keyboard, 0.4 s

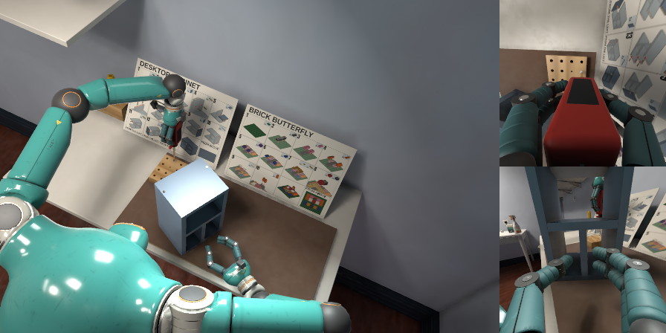R 49 1178 533, -64 1 77, 77 -1 64, 30, tips 0 -24 145, 12 23 146, -12 23 146. L -121 1091 900, -2 100 0, 42 1 91, 35, tips 0 25 144, 12 -27 146, -12 -27 146. Base. Camera 1284, 11 80 58, 99 -13 0

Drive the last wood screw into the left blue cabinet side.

L> a1 f9 x15
